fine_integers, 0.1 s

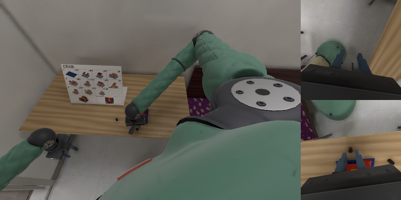R 430 -188 772, 0 0 -100, 57 82 0, 25. L 521 187 832, 0 0 -100, 74 -68 0, 40. Head -39 54. Camera 118 -46 1552, 45 -37 -82, -63 -78 0
43044,-18765,77203,9316,29994,-14,2529,52127,18716,83223,28743,12661,-9,4033,-6827,9493

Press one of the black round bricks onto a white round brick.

43065,-18836,77192,9323,29995,-16,2529,52128,18712,83226,28750,12654,2,4033,-6812,9491
